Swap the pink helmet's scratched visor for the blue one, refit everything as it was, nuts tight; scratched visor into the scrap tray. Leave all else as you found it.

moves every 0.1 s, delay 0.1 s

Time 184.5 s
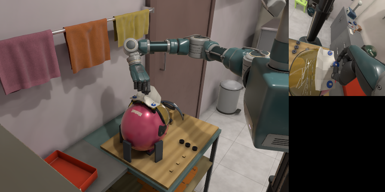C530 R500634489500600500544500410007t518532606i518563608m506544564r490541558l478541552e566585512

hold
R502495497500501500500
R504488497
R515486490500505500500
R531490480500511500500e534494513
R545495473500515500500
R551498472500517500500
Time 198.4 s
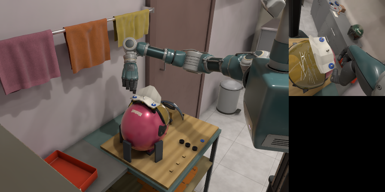C530 R489638498500600500506500400016t517525607i517569608m506544574r490540566l479539560e561603507

R501518498
R501519498
R501515498
R501508499
hold
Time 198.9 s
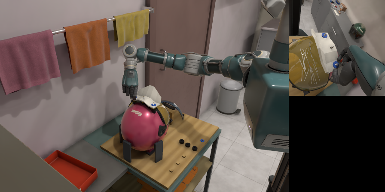C530 R489646497500600500506500400016t517525607i517569608m506544574r490540566l479539560e562606506

hold
R502501499i500501500
R501502499
hold
hold
hold
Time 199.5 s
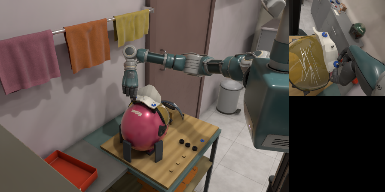C530 R489647497500600500506500400016t517525607i517569607m506544574r490540566l479539560e562606506

Rt500501500
Rt500505500i500496501
hold
Ri500495501
Ri500495500
Rt500501500i500495500
Rt500502500i500495500
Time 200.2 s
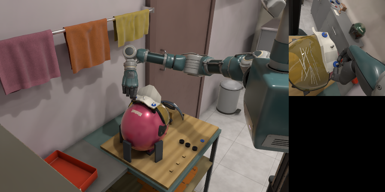C530 R489647497500600500506500400009t517530607i518563608m506544574r490540566l479539560e562606506

Rt500503500i500501500
Rt500500499i500499499
Rt501502498i501496498m500500497r500500497l501500498
hold
R502500499m500500497r500500497l501500497
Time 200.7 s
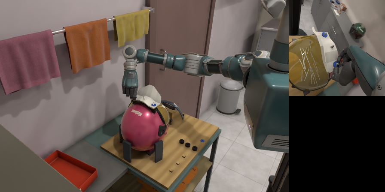C530 R489647497500600500506500400007t518531606i518562607m506544572r490540565l479539558e562606506

Rt500502499m500500497r500500497l501500497
Rm500500497r500500497
Rm500500497r500500497l500500498
hold
R502499499m500500497r500501498l500501498
R502497499
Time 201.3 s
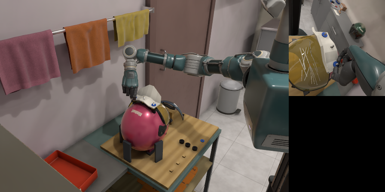C530 R489647497500600500506500400007t518531606i518562607m506544567r490540560l479539554e562606506

R502494499
R502491499m500501499r500501499l500501499
R502488499
R502484499
R502483499i501495498r500501499
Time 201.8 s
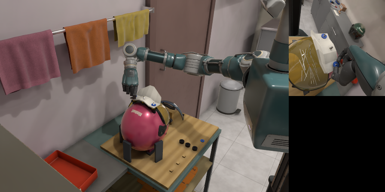C530 R489644497500600500506500400007t518532606i518563608m506545565r490541558l478541552e562605506

R501483498
R500488498
R500494498
hold
hold
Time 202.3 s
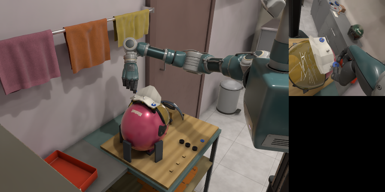C530 R489637498500600500506500400007t518531606i518562608m506545564r490542558l478541552e561603507

R501492498
R503485497
R513481490500501500500
R525483482500503500500
R537488474500505500500e539500517
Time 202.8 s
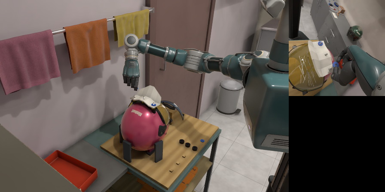C530 R492632495500600500505500400007t518531606i518562608m506545564r490542558l478541552e563602508

R544494469500505500500e547497518
R547498467500505500500
R547499467499505500500
R548501471499506500500
R551505478499507500500
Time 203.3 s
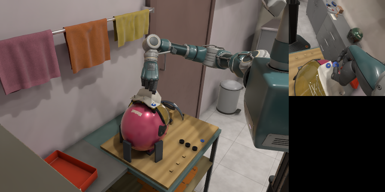C530 R514629480499600501496501400007t518531606i518562608m506545564r490542558l478541552e586600516

R553511490499507500500
R552516501499507500500
R548523509499507500500e551430495
R544529513499507500500e538439489
R537536517500506500500
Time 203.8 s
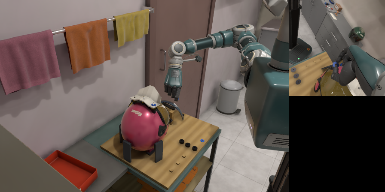C530 R540637479499600500484500401007t518531606i518562608m506545564r490542558l478541552e615574518

R532541519500505499500
R524544521500504500500
R519546523500503500500
R516547522500503500500
R515548522500503500500
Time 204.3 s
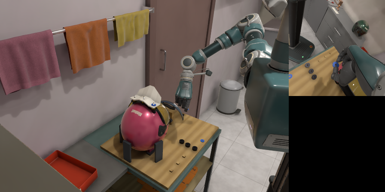C530 R553659490500600500476500403007t518531606i518562608m506545564r490542558l478541552e622563516

R515548522501503500500
R514548522501502500500
R514548522501502500500
R514548522501502500500
R514547522501503500500
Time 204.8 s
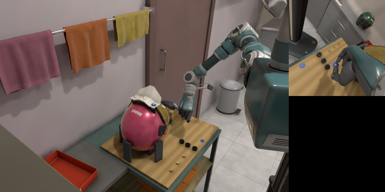C530 R561684502500600500472500404007t518531606i518562608m506545564r490542558l478541552e617574518

R514547521500503500500
R513548520500502500500
R511548517501502500500
R507541510
R503531503
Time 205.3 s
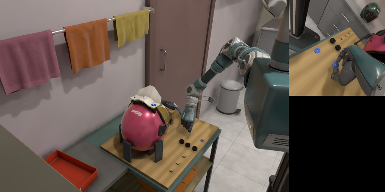C530 R567709512500600500468500405007t518531606i518562608m506545564r490542558l478541552e611591518

R501520499
R500512498t499501499i501495497
R500505499
hold
hold
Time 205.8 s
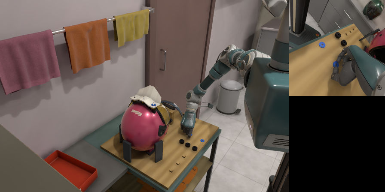C530 R568717513500600500468500405008t518531606i519562607m506545564r490542558l478541552e609599517

R501502499
hold
R501503499
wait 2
Rt500501500i500497499
Rt500500501i500499500
Rt500499500i500501500
Rt500498500i500502500
R500502499500500500500t500496501i500503500
Rt500496501i500504501
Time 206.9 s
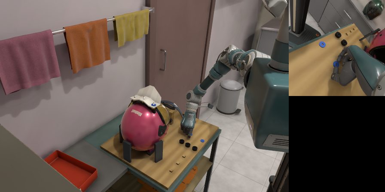C530 R568717513500600500468500405008t518531605i519563606m506545564r490542558l478541552e609600517

Rt499493502i499506502
Rt499493502i499506502
Rt499493502i499506502
R501501499t499494502i499506502
Rt500494502
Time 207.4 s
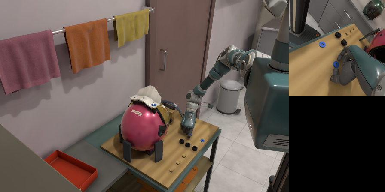C530 R568717513500600500468500405015t517526605i518567606m506545564r490542558l478541552e609600517

hold
R501497499t500497502i499502502m500499510r500498508l501498507
R501491499t500501501i499499501m500499508r500499507l501498506
R499478498t500503499i500497499m500500502r500500502l500500502
R498462495500501500500t500504499i500496499m500500497r500500497l500500498
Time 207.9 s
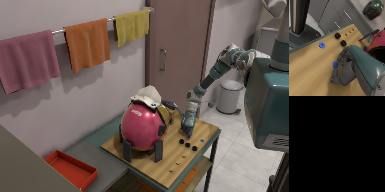C530 R568715513500600500468500405017t517524606i517569607m506544572r490540564l479539558e609598517

R495452489500503500500t500500501i500501501m500500503r500500502l500500502
R491449482500505500500t500499501r500499503l500500502
R488450477499507500500r500500502l500500502
R487450476499507500500r500500502l500500501
R487451476500507500500
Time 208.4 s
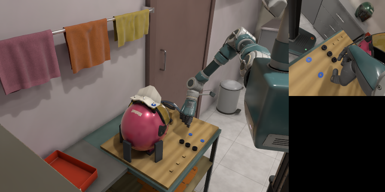C530 R564691505500600500460500408016t517525607i517569608m506544574r490540565l478539558e615579519

R486450476500507500500
R486451476499507500500
R487451476499507500500
R487451476499507500500
R487450476500507500500
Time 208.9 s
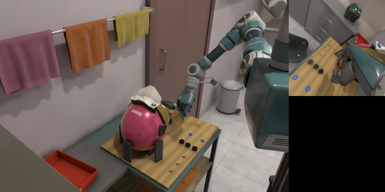C530 R556666494500600500449500414017t517525607i517569608m506544574r490540566l478539559e621561515

R485451476500508500500
R483452476500509500500
R478455477499511500500
R472458479499513500500e500486493
R465463482499515501500e491487496
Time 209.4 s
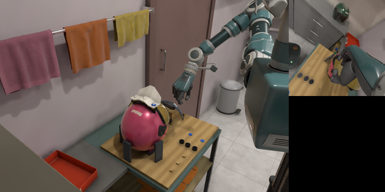C530 R546642482500600500436501423017t517525607i517569608m506544574r490540566l478539559e624546509

R459469485500518501500e478481496
R457478489500520500500e467477496
R458487492499520500500e461475493
R463495497499519501500
R470503501500520501500
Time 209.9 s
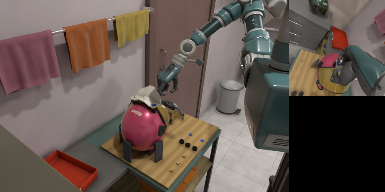C530 R526630477500600500415501447017t517525607i517569608m506544574r490540566l478539559e611534506

R476509503500520501500
R479514504500520501500
R483514505500518501500
R488512505500514500500
R493508503500509500500
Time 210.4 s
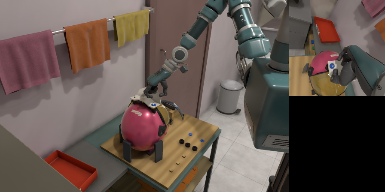C530 R514636479500600500403500477017t517525607i517569608m506544574r490540566l478539559e587522496

R498504501500505501500
hold
hold
R501500498
hold
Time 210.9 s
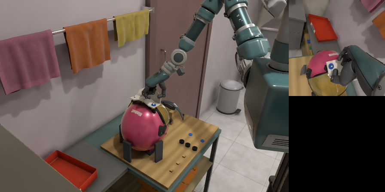C530 R513637480499600500401499484017t517525607i517569608m506544574r490540566l478539559e582521493

hold
R500504498
R501510498
R500517498
R500520498
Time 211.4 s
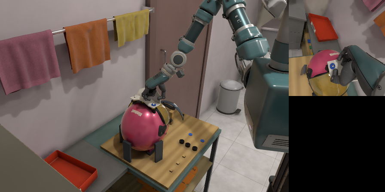C530 R512640479499600500401499484017t517525607i517569608m506544574r490540566l478539559e579522494

R500517498
R501511499
R501505499
hold
hold
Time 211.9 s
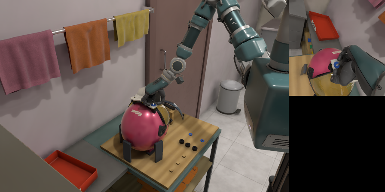C530 R512646479499600500401499484016t517525606i517568607m506544574r490540566l478539559e574526495

R501501499500501499500
Ri499501501
Rt501499500
Rt501503500i500498501
Rt501505500i501496501
Ri500496500
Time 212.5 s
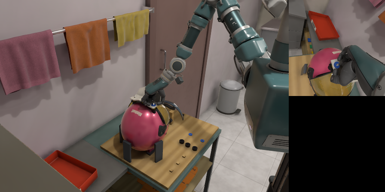C530 R512646479500600500401500484016t517525606i517568607m506544574r490540566l478539559e573526495

Ri500495500
Rt500502500i500495500
hold
Rt500499500i500499500
Rt500502499i500498499m500500497r500500497l501500498
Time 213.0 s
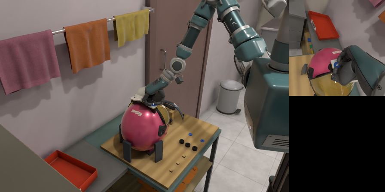C530 R512646479500600500401500484009t517529606i518562608m506544574r490540566l478539559e573526495

hold
Rt500504499i500496499m500500497r500500497l501500497
Rm500500497r500500497
Rm500500497r500500497l500500498
Ri501496499m500500497r500500497l500500498
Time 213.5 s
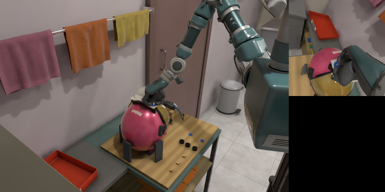C530 R512646479500600500401500484008t517530606i518562607m507544570r490540562l479539556e573526495

hold
R501498499m500500497r500501498l500501498
R501496499
R501493498
R502491498t501504498i500495498m500501498r499501499l500501499
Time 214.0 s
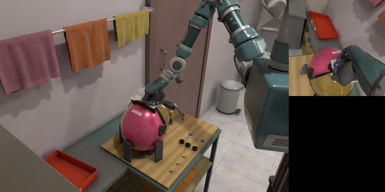C530 R512646479500600500401500484008t517530607i518562608m507544566r491541559l479540553e574525495

R502487498
R501484498
R501483498t501503498i501496498r500501499
R501486499t500502499i501497499m500499502r500501500l500500501
R501492499m500499503r500500501
